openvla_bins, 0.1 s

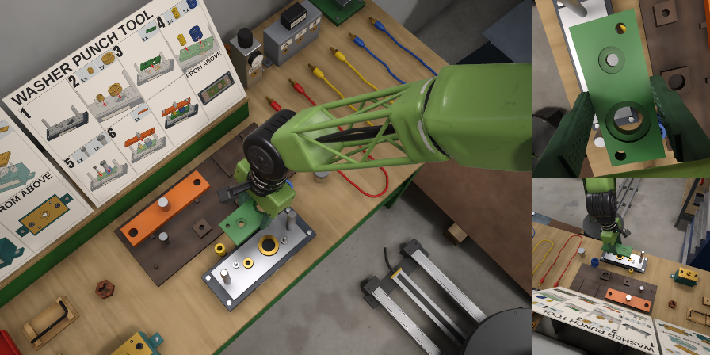R -25 72 1000, -19 51 84, -67 -69 27, 56. Camera 1118, 0 -37 -93

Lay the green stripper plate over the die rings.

130 140 127 128 128 128 113
